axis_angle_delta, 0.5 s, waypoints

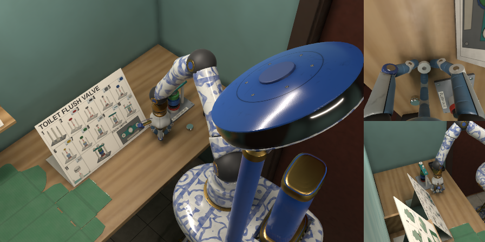R 477 -151 15, 0 0 -100, 61 -80 0, 29, tips 0 -23 147, 19 11 147, -19 11 147. Base. Camera -244 680 1472, 37 -50 -78, -80 -59 0

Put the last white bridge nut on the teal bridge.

position: 0.0 0.0 0.0; gripper: 0.6; thumb: 0.0 2.0 -0.9; index: -2.4 -1.4 -1.4; middle: 2.4 -1.4 -1.4
